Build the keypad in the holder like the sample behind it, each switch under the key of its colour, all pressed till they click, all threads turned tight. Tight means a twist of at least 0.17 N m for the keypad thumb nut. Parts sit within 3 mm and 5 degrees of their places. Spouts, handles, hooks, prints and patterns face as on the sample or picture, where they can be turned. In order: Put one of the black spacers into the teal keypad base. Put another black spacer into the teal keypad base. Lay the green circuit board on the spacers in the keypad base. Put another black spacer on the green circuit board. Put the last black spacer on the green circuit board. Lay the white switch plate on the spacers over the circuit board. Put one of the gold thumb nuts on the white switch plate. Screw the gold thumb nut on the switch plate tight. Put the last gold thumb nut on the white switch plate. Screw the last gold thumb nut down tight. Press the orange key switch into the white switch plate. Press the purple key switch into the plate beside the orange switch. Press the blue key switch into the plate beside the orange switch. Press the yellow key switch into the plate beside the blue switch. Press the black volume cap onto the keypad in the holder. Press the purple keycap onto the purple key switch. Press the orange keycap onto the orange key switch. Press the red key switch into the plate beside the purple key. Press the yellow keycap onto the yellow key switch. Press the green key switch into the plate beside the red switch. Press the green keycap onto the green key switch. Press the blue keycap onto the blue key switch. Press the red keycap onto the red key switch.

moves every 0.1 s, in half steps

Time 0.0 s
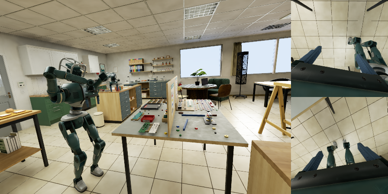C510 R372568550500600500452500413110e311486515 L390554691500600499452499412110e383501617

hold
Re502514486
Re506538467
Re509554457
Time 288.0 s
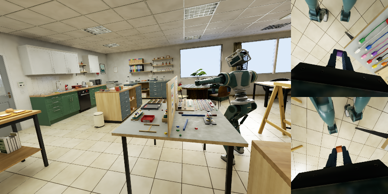C510 R815594746500600499403500477018e878547786 L762593754500600500402500478018e691548730

B554475521
B558473523
B560472524
B564471526
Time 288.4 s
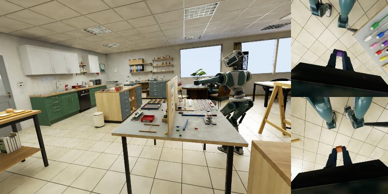C510 R816594772500600499405500470018e876547816 L762593777500600500404500471018e693548747

B565470526
B566469527
B568469527
B567469527
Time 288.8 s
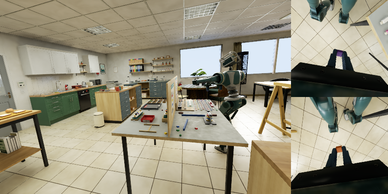C510 R814594802500600499407500463018e871547851 L761593802500600500407500464018e694548768

B566470526
B563471526
B560472524
B556474523
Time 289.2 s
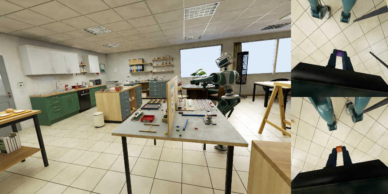C510 R811594831500600499410500456018e864547884 L757593828500600500410500457018e693548788

B551476521
B546478519
B541481516
B534484514
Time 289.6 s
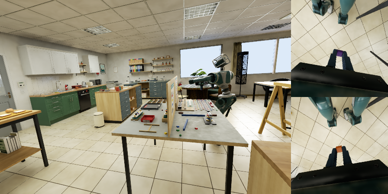C510 R807594853500600499413500451018e857547908 L753593846500600500412500452018e692548803

B527487511
B520490508
B513494505
B506497503
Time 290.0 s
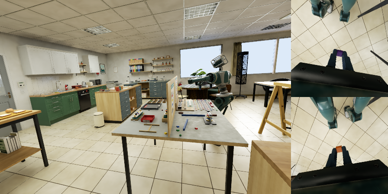C510 R804594863500600499414500449018e853547919 L751593855500600500413500450018e691548810

hold
hold
hold
hold
